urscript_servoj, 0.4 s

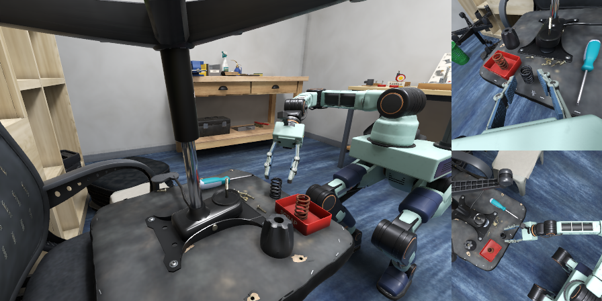R joints 95 92 87 129 91 -36 -7, 519 -55 606, 63 49 -61, 62 -78 1, 55. Torso joints 22. Base. Camera 942 390 886, -45 -83 -33, -88 47 0
servoj([1.6521, 1.6050, 1.5213, 2.2501, 1.5955, -0.6358, -0.1184])
rq_move(153)
set_torso([0.022])
set_base([0.000, 0.000, 0.0000])

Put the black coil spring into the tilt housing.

servoj([1.5654, 1.6335, 1.4741, 2.2117, 1.4729, -0.6098, -0.0293])
set_torso([0.023])
set_base([0.000, 0.000, 0.0004])
